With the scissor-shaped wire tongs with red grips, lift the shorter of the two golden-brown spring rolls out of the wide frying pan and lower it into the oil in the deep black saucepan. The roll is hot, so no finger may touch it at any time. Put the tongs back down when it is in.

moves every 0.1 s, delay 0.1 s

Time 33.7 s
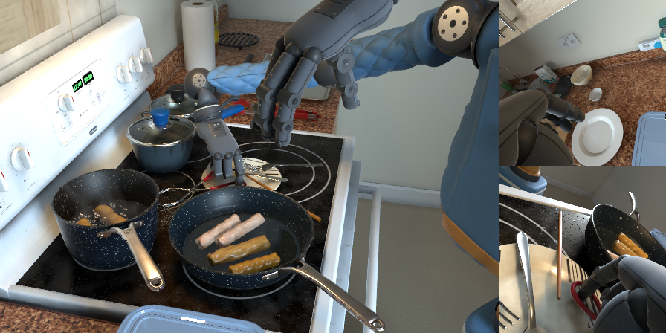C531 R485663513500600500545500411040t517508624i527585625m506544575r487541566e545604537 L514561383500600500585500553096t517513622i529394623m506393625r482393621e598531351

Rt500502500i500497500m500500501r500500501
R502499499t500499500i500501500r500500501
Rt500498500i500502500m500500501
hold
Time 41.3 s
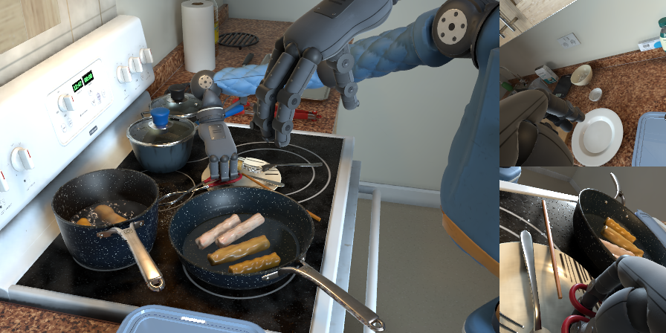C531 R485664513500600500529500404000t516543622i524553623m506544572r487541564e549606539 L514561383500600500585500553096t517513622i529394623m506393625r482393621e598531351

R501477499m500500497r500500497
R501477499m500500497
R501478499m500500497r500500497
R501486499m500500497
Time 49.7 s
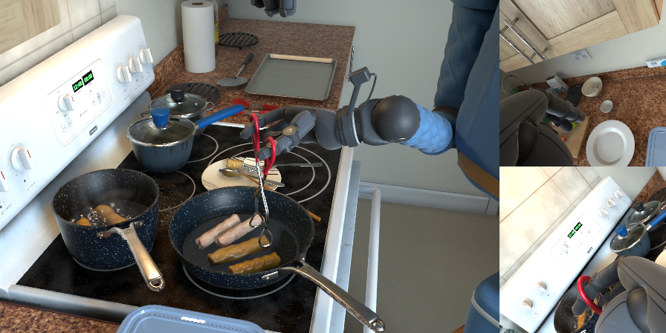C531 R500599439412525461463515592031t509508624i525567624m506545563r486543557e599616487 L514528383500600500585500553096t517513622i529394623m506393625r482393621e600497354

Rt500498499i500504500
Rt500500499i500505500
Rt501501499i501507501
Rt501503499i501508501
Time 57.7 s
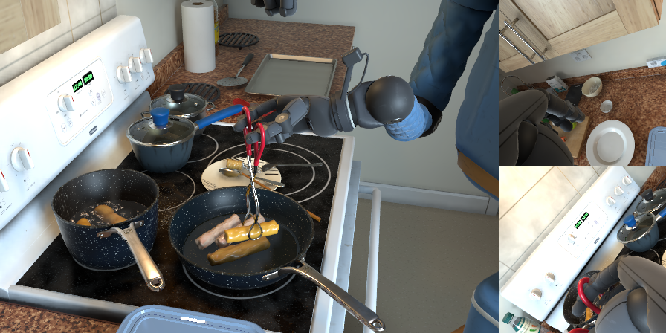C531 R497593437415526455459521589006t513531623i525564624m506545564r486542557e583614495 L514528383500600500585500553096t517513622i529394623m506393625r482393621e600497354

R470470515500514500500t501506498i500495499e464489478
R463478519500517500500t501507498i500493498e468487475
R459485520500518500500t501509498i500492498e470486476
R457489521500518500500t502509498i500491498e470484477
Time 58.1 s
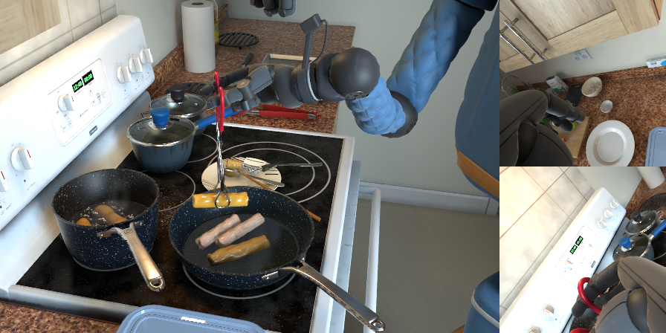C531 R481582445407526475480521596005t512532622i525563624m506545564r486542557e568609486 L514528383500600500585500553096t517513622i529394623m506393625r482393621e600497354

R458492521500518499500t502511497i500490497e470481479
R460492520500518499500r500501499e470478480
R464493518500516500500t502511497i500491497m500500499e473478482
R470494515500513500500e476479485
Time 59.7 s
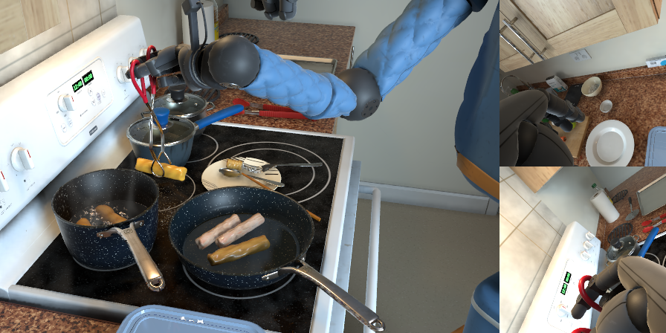C531 R451578461405527515522522595001t511535622i525560623m506545563r486543556e546593471 L514529383500600500585500553096t517513622i529394623m506393625r482393621e600497354

R502497499e496505497 L502508499e499510501
Re495506497 L502510499e499513500
Re494507497 L502512499e499515500
R502497500e494509497 L502514500e499517500
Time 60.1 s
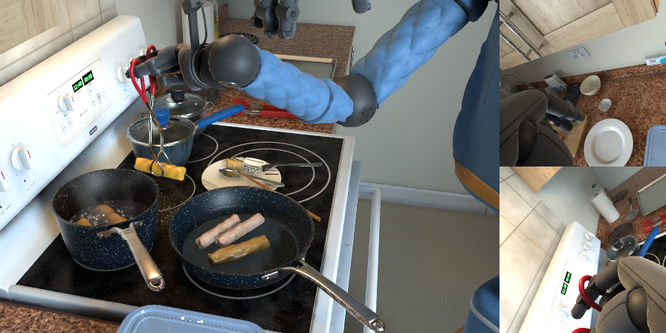C531 R451577461405527515522522595001t511535622i525560623m506545563r486543556e545596471 L514534383500600500585500553096t517513622i529394623m506393625r482393621e600501354

Re493510496 L502515500e499518500
Re493510496 L503516500e499519500
Re492510496 L503517500e498520500
R502497499500500501500e492510496 L502518499e498521500
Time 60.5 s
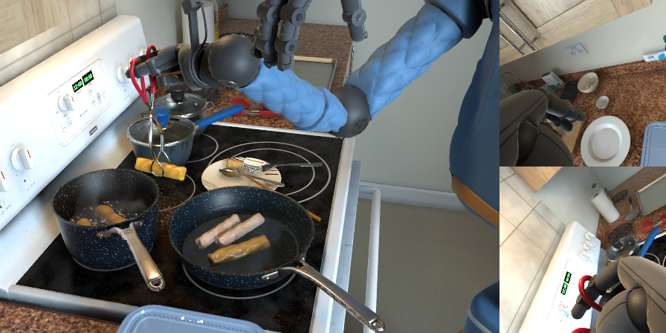C531 R451577461405527515522522595001t511535622i525560623m506545563r486543556e542601470 L514542383500600500585500553096t517513622i529394623m506393625r482393621e600509353

Re492510495 L502520499e498521499
R502497500e492510495 L502520499e498521499
Rt502510497i500492498e491510495 L502520500e498521499
Re491509495 L502521500e498522499
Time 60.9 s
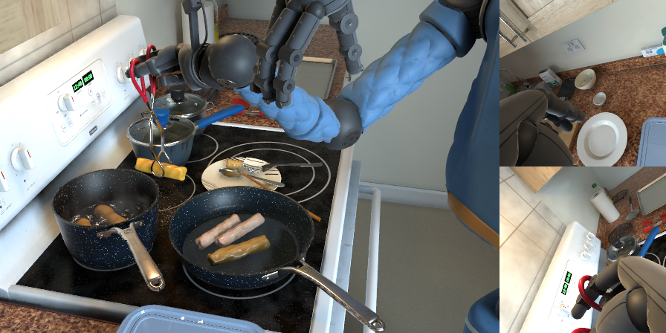C531 R451577461405527515521522595001t511535622i525560623m506545563r486543556e539606468 L514550383500600500585500553096t517513622i529394623m506393625r482393621e600518353

Re491509495 L502520500e498522498
Re491509495 L502519499e498522498
Re491509494 L502519499e498521498
Re491509494 L503519500e498521499
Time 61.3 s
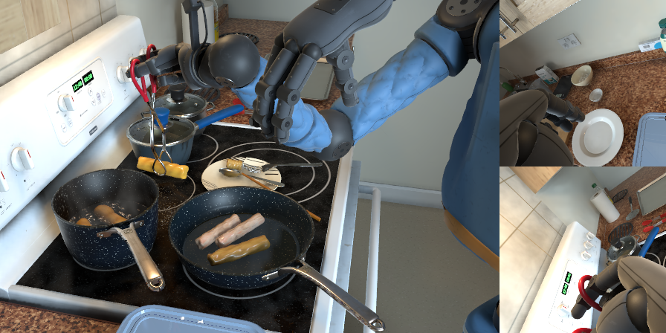C531 R451577461405527515521522595001t511535621i525561623m506545563r486543556e535611466 L514561383500600500585500553096t517513622i529394623m506393625r482393621e599527352

Re491508494 L503517500e498521499
R501498500e491508495 L502515500e497520499
Re491507495 L502514499e497519500
Re493506496 L502513500e498517499
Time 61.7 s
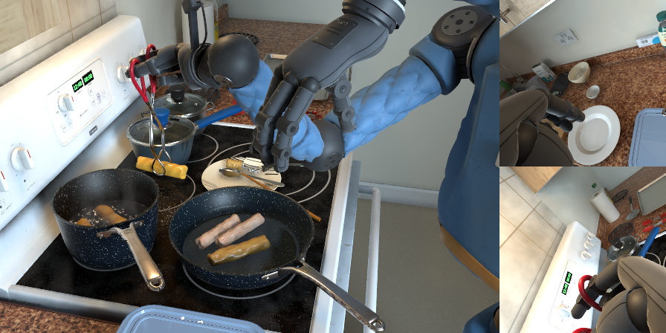C531 R451577461405527515521522595001t511535621i525561623m506545563r486543556e531615464 L514569383500600500585500553096t517513622i529394623m506393625r482393621e599535351

Re494505496 L502511500e498514499
Re496504497 L503508500e498511499
R503499500e497503497 L503507499e498510499
Re498502498 L502505499e498508499
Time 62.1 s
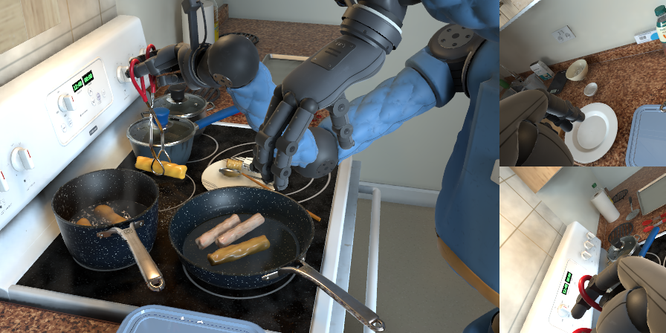C531 R451577461405527515521522595001t511535621i525561623m506545563r486543556e528618463 L514574383500600500585500553096t517513622i529394623m506393625r482393621e598541350

R502500499 L502504500e498506500
L502501500
hold
R502498500
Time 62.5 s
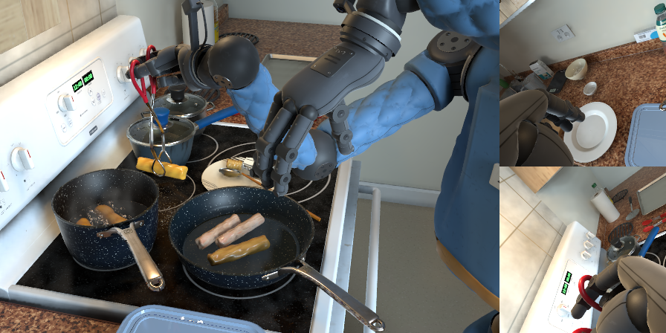C531 R451577461405527515521522595001t511535621i525561623m506545563r486543556e528619463 L514576383500600500585500553096t517513622i529394623m506393625r482393621e598543350

hold
hold
hold
hold
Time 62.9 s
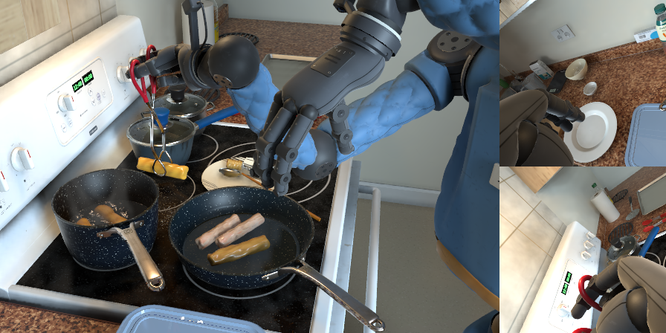C531 R451577461405526515521522595001t511535621i525561623m506545563r486543556e528619463 L514576383500600500585500553096t517513622i529394623m506393625r482393621e598543350

R497500502500503500500
R491502504500507500500
R487503505500510499500
R484504507500512499500
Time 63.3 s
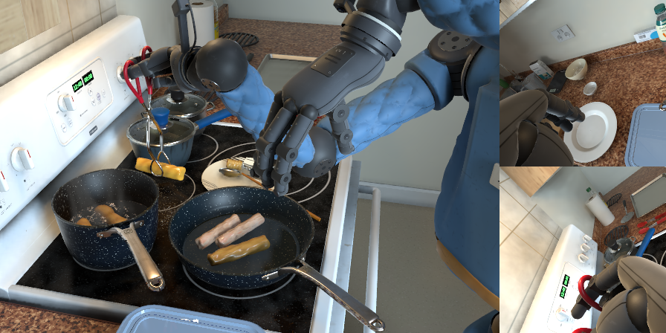C531 R448578462406527522528522593001t511535621i525561623m506545563r486543556e527617462 L514576383500600500585500553096t517513622i529394623m506393625r482393621e598543350

R481505509500513500500
R481505509500514500500
R484504507499513500500
R487503506499510500500
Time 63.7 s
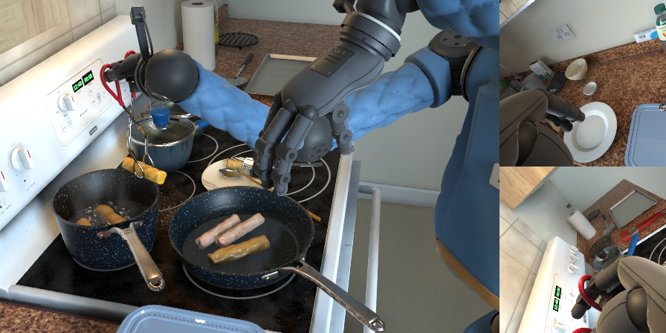C531 R439581467413527541548522585001t511535621i525561623m506545563r486543556e524607459 L514576383500600500585500553096t517513622i529394623m506393625r482393621e598543350

R490503504500507500500
R494501503500505500500
R499499502
R502498501
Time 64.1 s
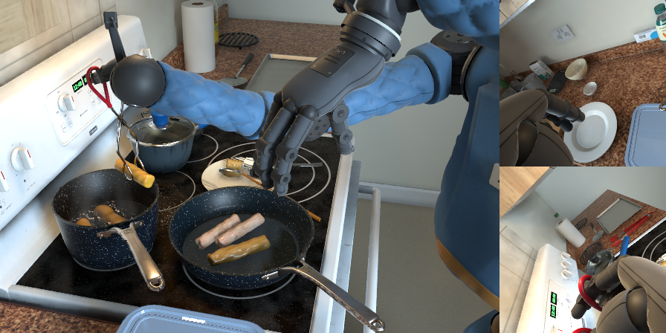C531 R434583469418528550556522579001t511535621i525561623m506545563r486543556e522595456 L514576383500600500585500553096t517513622i529394623m506393625r482393621e598543350

hold
hold
hold
hold
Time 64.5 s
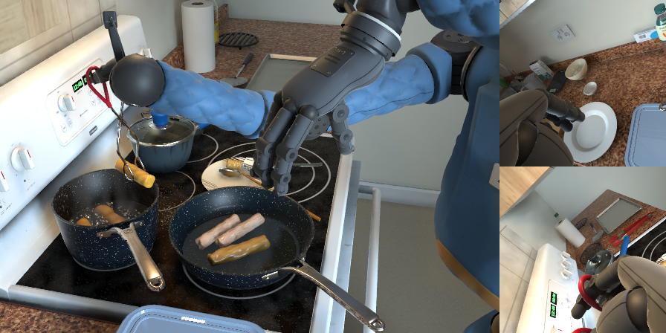C531 R434583469418528550556523580001t511535621i525561623m506545563r486543556e522595456 L514576383500600500585500553096t517513622i529394623m506393625r482393621e598543350

hold
R504498501
R504498501500501500500
hold
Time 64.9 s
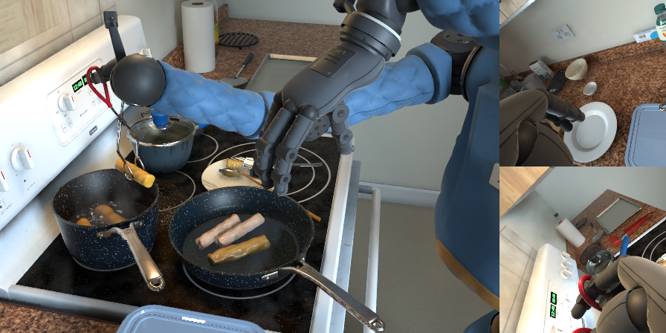C531 R435583469418528550556523580001t511535621i525561623m506545563r486543556e522595456 L514576383500600500585500553096t517513622i529394623m506393625r482393621e598543350

R503497499500500500500
hold
R503498500
R502499501
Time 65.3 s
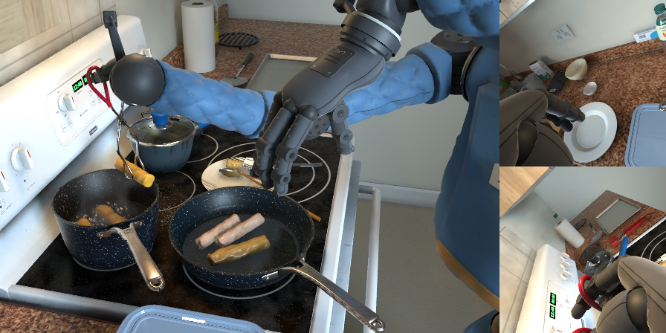C531 R435583469418528550557522579001t511535621i525561623m506545563r486543556e522594456 L514576383500600500585500553096t517513622i529394623m506393625r482393621e598543350

R501504505498501501500
R501508508495502503500
R502514508495501503500
R503517506497501502500
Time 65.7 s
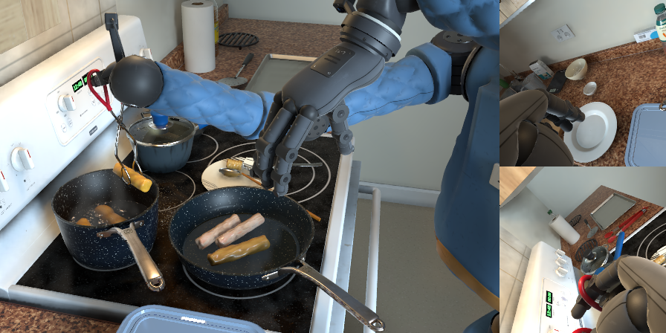C531 R434586471418528551557528577001t511535621i525561623m506545563r486543556e522595457 L514576383500600500585500553096t517513622i529394623m506393625r482393621e598543350

R503521504498501501500
R504523503
R505523503499500501500
R504521502
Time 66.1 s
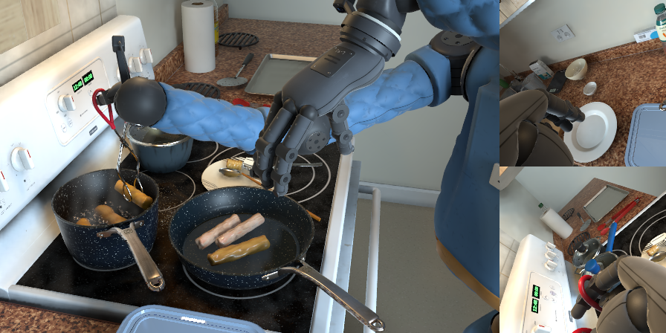C531 R434597473418528550557531576001t510535621i525561623m506545563r486543556e523603458 L514576383500600500585500553096t517513622i529394623m506393625r482393621e598543350

R504518501
R504516501
R503513501
R503511500499501500500
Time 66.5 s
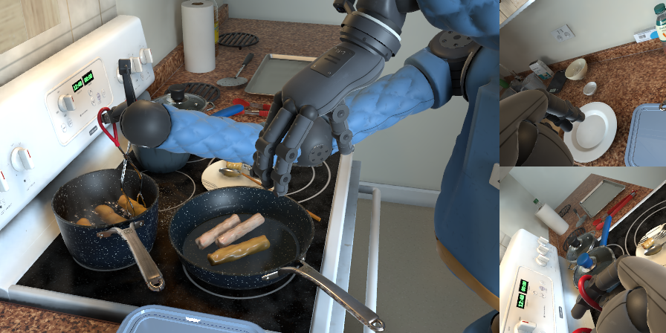C531 R435605474418528550557531576001t510535621i525561623m506545563r486543556e525610460 L514576383500600500585500553096t517513622i529394623m506393625r482393621e598543350

R503509500
R503506500500500500500
Rt503509498i500491497
R502499500
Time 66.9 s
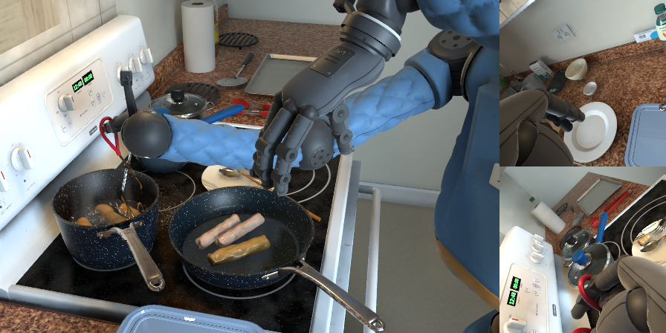C531 R435610474419528551558532575001t511535621i525560623m506545563r486543556e526612460 L514576383500600500585500553096t517513622i529394623m506393625r482393621e598543350

hold
hold
hold
hold
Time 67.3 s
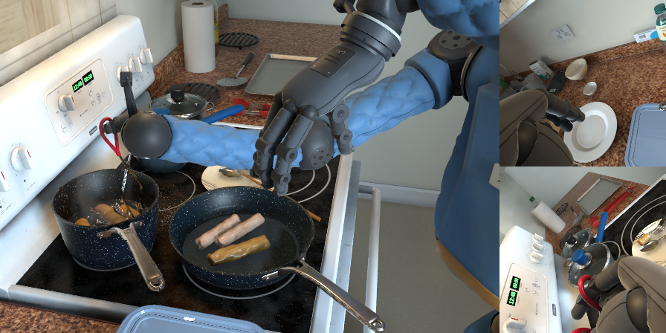C531 R435610474418528551558532575001t511535621i525560623m506545563r486543556e526612460 L514576383500600500585500553096t517513622i529394623m506393625r482393621e598543350

hold
hold
hold
hold
